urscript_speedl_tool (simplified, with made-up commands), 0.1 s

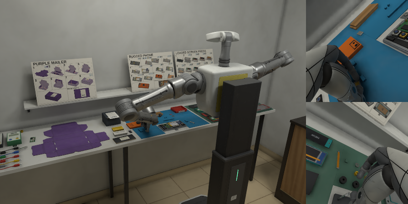R 659 742 2118, 0 100 0, -22 0 98, 17, tips 16 28 122, 18 74 123, 7 47 81, -10 43 72. L -29 890 1745, 0 100 0, 25 0 -97, 4, tips 17 -35 122, 19 -65 124, 7 -47 73, -11 -43 65. Base. Camera 896, 1 35 93, 100 -2 0

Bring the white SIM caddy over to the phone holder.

right: speedl(in_tool([0.000, 0.000, 0.000, 0.00, 0.00, 0.00]), a=5)
right: rq_move(214)
right: set_thumb([0.000, 0.000, 0.000])
right: set_index([0.000, 0.000, 0.000])
right: set_middle([0.000, 0.000, 0.000])
right: set_ring([0.000, 0.000, 0.000])
left: speedl(in_tool([0.022, -0.002, -0.086, 0.00, 0.00, 0.00]), a=5)
left: rq_move(255)
left: set_thumb([0.000, 0.000, 0.000])
left: set_index([0.000, 0.000, 0.000])
left: set_middle([0.000, 0.000, 0.000])
left: set_ring([0.000, 0.000, 0.000])
set_base([0.000, 0.000, 0.00])
